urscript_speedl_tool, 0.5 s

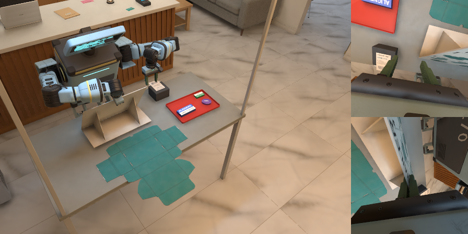R -311 1106 1268, -14 86 48, -52 -48 71, 3. L -114 1119 1485, 0 100 -1, -81 0 -58, 60. Base. Camera 2178, 3 70 72, 100 -4 0

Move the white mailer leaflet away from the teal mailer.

speedl(in_tool([0.150, -0.022, -0.068, 0.06, -0.19, 0.34]), a=5) # right
rq_move(255) # right
speedl(in_tool([0.000, 0.000, 0.000, 0.00, 0.00, 0.00]), a=5) # left
rq_move(116) # left
set_base([0.000, 0.000, 0.000])
